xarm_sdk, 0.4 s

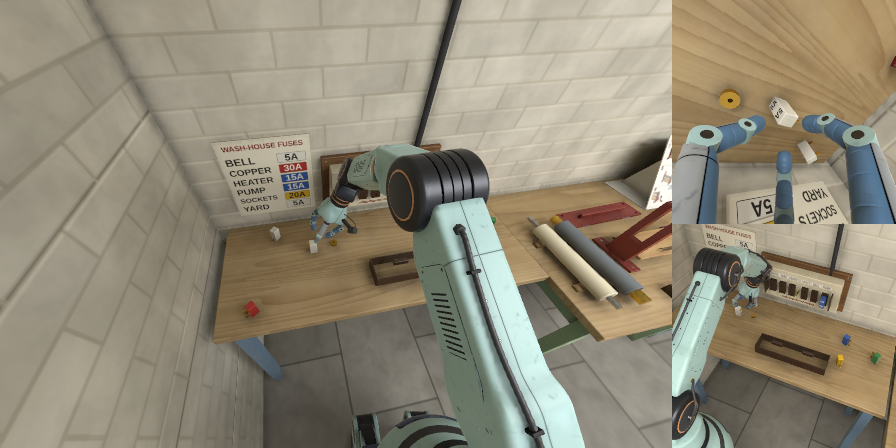R 567 238 910, -7 42 -91, -15 89 42, 46, tips 0 -31 146, 27 15 146, -26 15 147. Base. Head -3 48. Camera 50 207 1535, 67 -3 -75, -4 -100 0
arm.set_servo_cartesian([566.6, 237.8, 909.8, 155.0, 0.1, -170.8])
arm.set_gripper_position(273)
arm.move_thumb(0.0, -31.1, 146.5)
arm.move_index(26.9, 15.3, 146.3)
arm.move_middle(-26.3, 15.4, 146.7)
base.move(0.0, 0.0, 0.0)
head.move(-2.5, 48.3)

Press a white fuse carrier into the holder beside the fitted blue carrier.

arm.set_servo_cartesian([564.2, 244.4, 889.5, 155.0, 0.2, -171.3])
arm.set_gripper_position(275)
arm.move_thumb(0.0, -31.2, 146.5)
arm.move_index(26.6, 14.8, 146.2)
arm.move_middle(-26.0, 15.5, 146.8)
base.move(-0.1, 0.0, 0.0)
